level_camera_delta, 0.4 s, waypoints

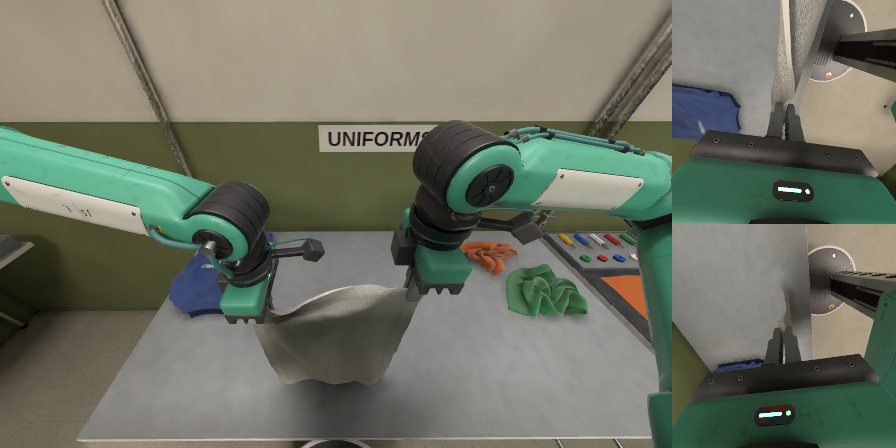R 120 306 202, -1 100 -1, 0 -1 -100, 4. L -121 370 199, -1 100 0, 0 0 -100, 5. Base. Head 0 40. Camera 1537, 0 64 77, 100 0 0

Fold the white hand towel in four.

R500536533500499500496 L498536531500500500495 B500500500 E499500
